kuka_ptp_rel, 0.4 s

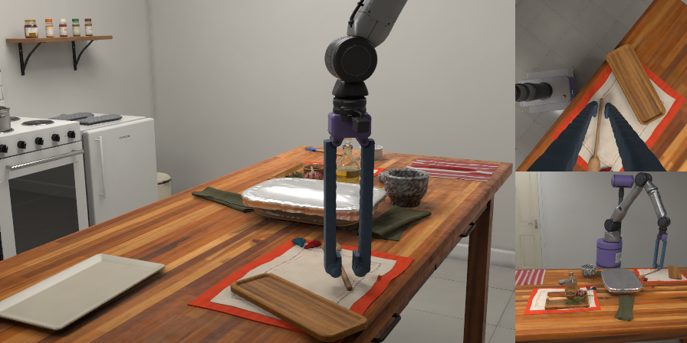R joints 9 33 116 -1 31 94, 628 -103 51, 0 -1 -100, 97 -22 0, 24. Torso joints 193. Camera 1117 1059 532, -25 -94 -22, -97 26 -2

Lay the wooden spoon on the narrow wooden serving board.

PTP_REL {A1 -0.61, A2 1.74, A3 0.41, A4 -0.04, A5 -2.16, A6 0.64}
